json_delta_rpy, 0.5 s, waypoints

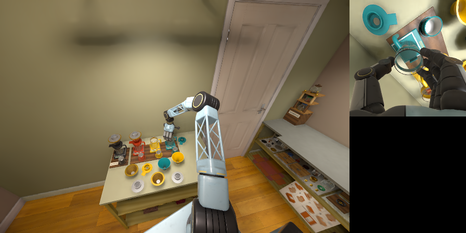R 810 -194 137, -1 1 -100, -65 76 1, 69, tips 0 -44 176, 30 39 178, 0 48 178, -30 37 177. Base. Camera 18 163 1000, 73 -38 -58, -46 -89 0

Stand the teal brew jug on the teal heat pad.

{"arm": {"position": {"x": 0.2, "y": -0.1, "z": 0.4}, "grip": 0.48, "thumb": {"thumb_x": 0.0, "thumb_y": -2.6, "thumb_z": 0.2}, "index": {"index_x": 0.0, "index_y": 3.3, "index_z": 0.1}, "middle": {"middle_x": 0.0, "middle_y": 2.8, "middle_z": 0.1}, "ring": {"ring_x": 0.0, "ring_y": 3.0, "ring_z": 0.2}}, "base": {"forward": 0.1, "left": 0.0, "turn_left": 0.0}}
